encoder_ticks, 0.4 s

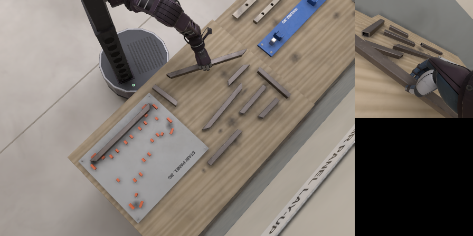R joints -12 133 -42 130 -134 48 -17, 290 -498 924, 17 -3 -98, -2 -100 3, 20, tips 14 23 105, 18 55 105, 3 55 105, -11 54 103, -23 54 92. Torso joints 631. Base. Camera -103 -1023 2347, 10 22 -97, 92 -40 0
1912,3563,1574,3529,519,2591,1850,20,14,23,105,18,55,105,3,55,105,-11,54,103,-23,54,92,631,0,0,2048

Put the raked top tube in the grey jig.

1920,3570,1570,3532,527,2587,1842,5,14,49,95,17,42,101,4,51,103,-10,49,101,-23,52,92,632,0,0,2048
